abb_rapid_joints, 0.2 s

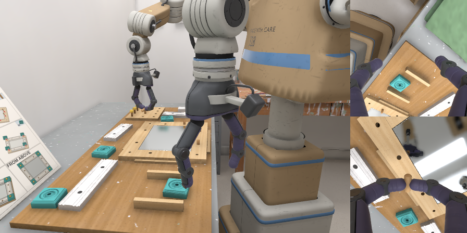R joints 102 15 -116 79 -71 15 23, 444 -200 118, -3 -2 -100, -64 77 1, 4, tips 0 -12 129, 0 9 130. L joints 117 51 -120 114 -75 11 -6, 356 349 169, 0 0 -100, 91 41 0, 80, tips 0 48 146, 0 -48 146. Torso joints 529. Base. Camera 465 691 374, -14 -94 -30, -99 16 -3
T_ROB_R: MoveAbsJ [101.6,15.4,-116.0,78.7,-70.7,15.4,23.5], vmax, fine, tool0;
T_ROB_R: g_MoveTo 3.8;
T_ROB_R: Set_thumb [0.0,-11.6,129.4];
T_ROB_R: Set_index [0.0,8.7,130.4];
T_ROB_L: MoveAbsJ [117.4,50.6,-120.3,113.9,-74.7,11.3,-5.6], vmax, fine, tool0;
T_ROB_L: g_MoveTo 79.8;
T_ROB_L: Set_thumb [0.0,48.4,146.1];
T_ROB_L: Set_index [0.0,-48.0,146.3];
Set_torso [529.3];
Set_base [0.0,0.0,0.0];

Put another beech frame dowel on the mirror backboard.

T_ROB_R: MoveAbsJ [101.6,12.1,-117.9,73.5,-72.9,19.8,29.2], vmax, fine, tool0;
T_ROB_R: g_MoveTo 0.0;
T_ROB_R: Set_thumb [0.0,-8.6,128.4];
T_ROB_R: Set_index [0.0,4.3,128.4];
T_ROB_L: MoveAbsJ [117.3,50.7,-120.3,113.9,-74.6,11.2,-5.7], vmax, fine, tool0;
T_ROB_L: g_MoveTo 80.1;
T_ROB_L: Set_thumb [0.0,48.7,146.1];
T_ROB_L: Set_index [0.0,-48.1,146.2];
Set_torso [530.7];
